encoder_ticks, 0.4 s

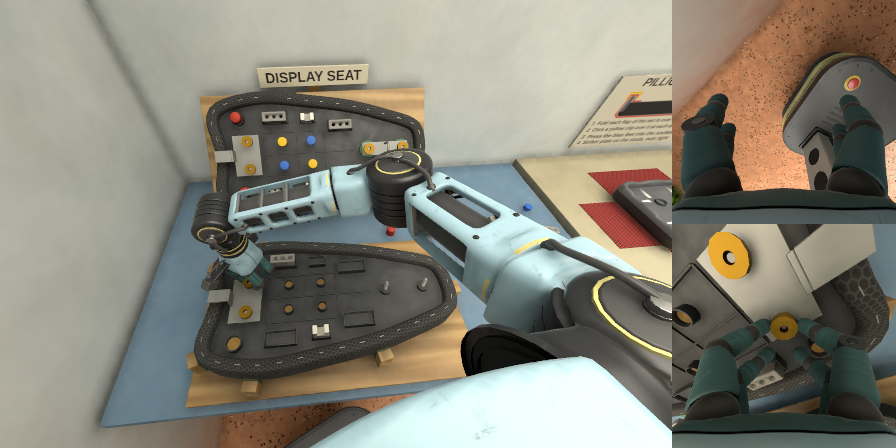R joints 77 12 -97 77 -105 81 -146, 489 -19 888, 4 -7 -100, 83 55 0, 25, tips 18 -21 131, 19 21 131, -19 18 131, -19 -18 131. L joints -21 28 -41 51 -163 18 -30, 64 319 485, 0 0 -100, 48 -88 0, 112, tips 19 66 131, 19 -66 131, -19 -66 131, -19 66 131. Torso joints 756. Base. Head -29 50. Camera 120 -36 1452, 56 -31 -77, -48 -88 0
2920,2183,945,2921,855,2964,389,25,18,-21,131,19,21,131,-19,18,131,-19,-18,131,1810,2364,1578,2631,196,2253,1709,112,19,66,131,19,-66,131,-19,-66,131,-19,66,131,756,0,0,2048,1722,2616

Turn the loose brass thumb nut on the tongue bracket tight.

2895,2184,979,2919,861,3009,866,5,18,7,117,19,-20,107,-19,-20,108,-19,20,108,1810,2364,1578,2631,196,2253,1709,112,19,66,131,19,-66,131,-19,-66,131,-19,66,131,756,0,0,2048,1722,2616
